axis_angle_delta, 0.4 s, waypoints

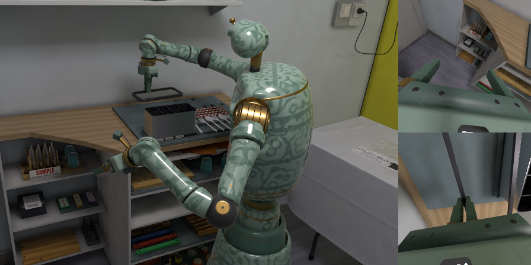R 571 -298 166, 1 0 -100, -67 74 -1, 8. L 535 298 92, 71 -41 -57, -49 -87 1, 110. Base. Camera 103 1429 782, 11 -90 -42, -99 -15 7

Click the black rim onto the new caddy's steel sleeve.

right position: -4.6 7.0 0.2; rotation: 0.09 0.08 -0.99 3.8; gripper: 0.0
left position: 0.0 0.0 0.0
base: 0.0 0.0 0.0
